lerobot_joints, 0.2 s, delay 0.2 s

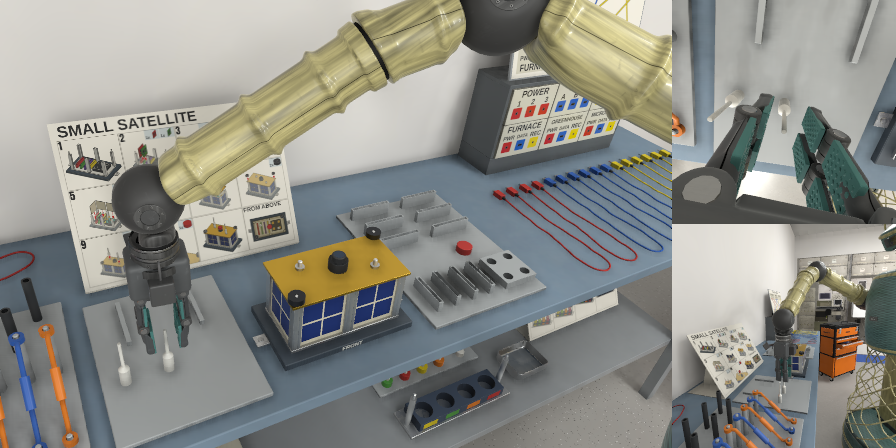R joints 112 -11 39 67 -39 -56 84, 826 211 893, 0 0 -100, -55 -83 0, 32. Torso joints 656. Camera 333 580 1518, 42 -70 -57, -82 -56 9
{"j1.pos": 112.4, "j2.pos": -11.3, "j3.pos": 39.0, "j4.pos": 67.1, "j5.pos": -39.1, "j6.pos": -55.8, "j7.pos": 84.5, "grip.pos": 29, "t1.pos": 656.0}

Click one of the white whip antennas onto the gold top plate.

{"j1.pos": 109.2, "j2.pos": -11.9, "j3.pos": 37.7, "j4.pos": 66.2, "j5.pos": -40.5, "j6.pos": -53.4, "j7.pos": 85.0, "grip.pos": 29, "t1.pos": 656.2}
